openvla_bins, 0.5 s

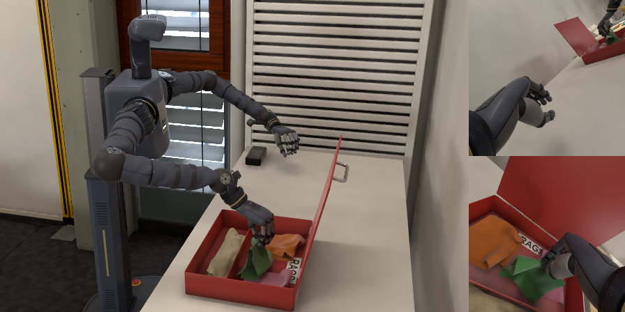R 83 247 1620, 9 93 36, 96 1 -26, 0, tips 12 38 124, 18 52 126, 4 52 126, -13 47 122, -28 49 110. L 218 -13 2265, 22 95 -20, -47 29 84, 19, tips 15 -30 124, 21 -63 126, 4 -63 125, -13 -64 122, -28 -66 109. Base. Camera 1747, 0 -93 -38

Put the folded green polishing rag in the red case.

141 142 130 127 130 127 0 128 128 128 128 128 128 128 128 128 128 128 128 128 128 128 128 128 128 128 128 128 50 128 128 128 128 128 128 128 128 128 128 128 128 128 128 128 128 128 128
